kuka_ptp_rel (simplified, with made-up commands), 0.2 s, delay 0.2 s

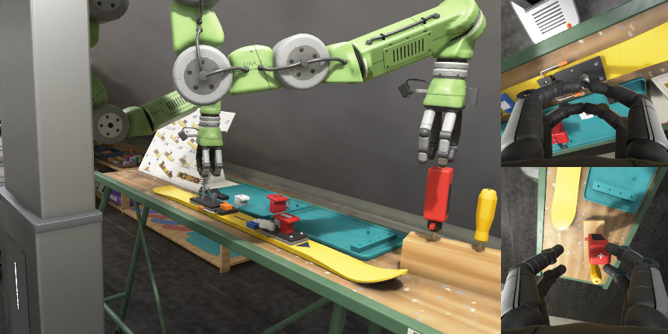R joints 34 5 82 25 116 152 67, 475 -464 1110, -2 2 -100, 96 27 -1, 61, tips 18 -38 146, 18 39 146, -18 39 146, -18 -39 146. L joints -7 -30 49 94 118 149 14, 380 160 957, 0 1 -100, 39 92 1, 8, tips 18 12 131, 18 -12 130, -18 -6 130, -18 6 131. Torso joints 828. Base. Camera -359 -856 1249, 65 73 -20, 75 -66 4

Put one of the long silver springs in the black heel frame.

R: GRIP(61.5)
L: PTP_REL {A1 0.17, A2 0.61, A3 -0.82, A4 -0.12, A5 0.65, A6 -0.49, A7 0.35}
L: GRIP(0.0)
